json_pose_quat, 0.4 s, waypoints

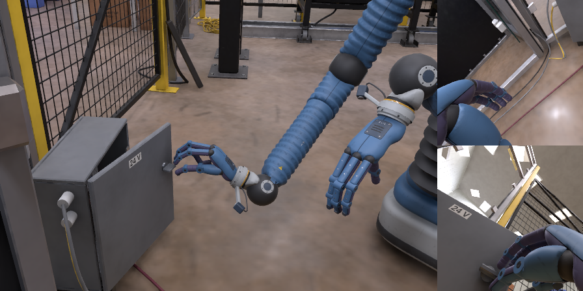R 710 -549 251, 68 -71 -18, 5 -20 98, 20, tips 15 24 145, 23 57 141, 5 60 143, -10 35 59. L 628 -76 383, 0 0 -100, -100 0 0, 116, tips 15 27 139, 23 -111 142, 6 -111 142, -11 -111 137. Camera 1282 273 837, -58 -67 -46, -76 65 2
{"right": {"position": [0.710, -0.549, 0.251], "rotation": [0.582, 0.728, 0.249, 0.265], "gripper": 0.020, "thumb": [0.015, 0.024, 0.145], "index": [0.023, 0.057, 0.141], "middle": [0.005, 0.060, 0.143], "ring": [-0.010, 0.035, 0.059]}, "left": {"position": [0.628, -0.076, 0.383], "rotation": [0.000, 0.707, -0.707, -0.002], "gripper": 0.116, "thumb": [0.015, 0.027, 0.139], "index": [0.023, -0.111, 0.142], "middle": [0.006, -0.111, 0.142], "ring": [-0.011, -0.111, 0.137]}}

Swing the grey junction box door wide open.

{"right": {"position": [0.672, -0.578, 0.275], "rotation": [0.525, 0.703, 0.368, 0.308], "gripper": 0.025, "thumb": [0.015, 0.021, 0.145], "index": [0.023, 0.061, 0.142], "middle": [0.005, 0.062, 0.143], "ring": [-0.009, 0.032, 0.069]}, "left": {"position": [0.628, -0.075, 0.383]}}
